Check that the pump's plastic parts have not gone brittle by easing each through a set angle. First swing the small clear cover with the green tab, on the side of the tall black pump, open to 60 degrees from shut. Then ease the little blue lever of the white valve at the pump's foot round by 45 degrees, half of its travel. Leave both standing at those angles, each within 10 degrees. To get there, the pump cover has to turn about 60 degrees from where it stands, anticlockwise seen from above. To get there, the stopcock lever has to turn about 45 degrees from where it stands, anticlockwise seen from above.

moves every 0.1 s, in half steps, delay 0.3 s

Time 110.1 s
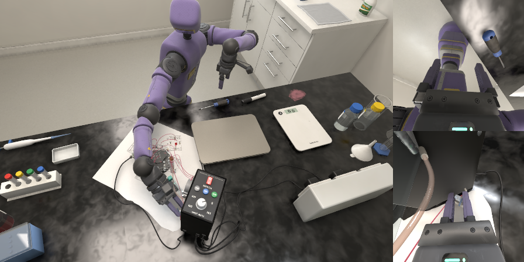C554 R502692313564551443434500425015e467671396 L544686459500600500454500411068e572657504

hold
hold
R501498509
hold
hold
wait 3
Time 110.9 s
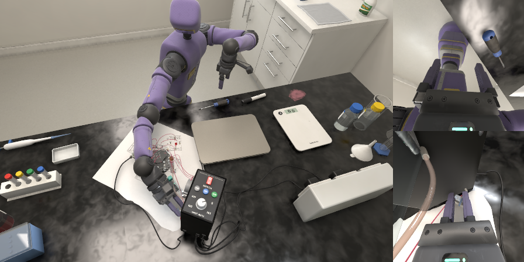C554 R502692313564551443434500425015e467671396 L544686459500600500454500411068e572657504

hold
hold
R499498508500500500494
hold
R499498508500500500494
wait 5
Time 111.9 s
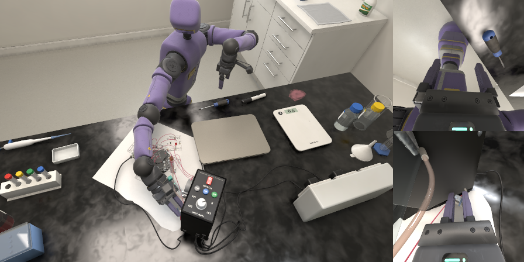C554 R502692313564552444434500425014e467671396 L544686459500600500454500411068e572657504

R501498509498500499506
hold
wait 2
R499498508500500500490
hold
hold
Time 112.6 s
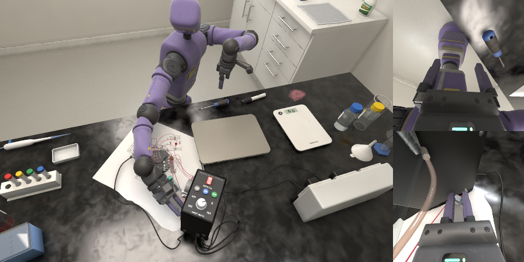C554 R502692313565551443434500425015e467671396 L544686459500600500454500411068e572657504

R497498507500500500496
hold
R501498509500500500496
hold
R499498508
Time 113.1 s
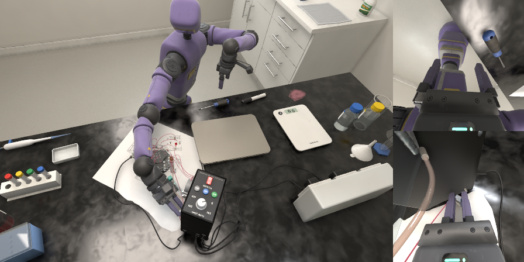C554 R502692313565551443434500425012e467671396 L544686459500600500454500411068e572657504

hold
hold
hold
R499498508500500500510
R499498508500500500509
hold
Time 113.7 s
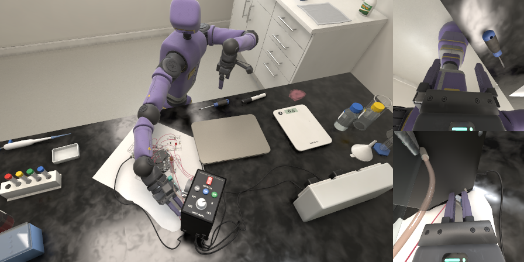C554 R502692313565551444434500425012e467671396 L544686459500600500454500411068e572657504

hold
R498496510
R495492513
R488490512498502499500
R487490516498506499500
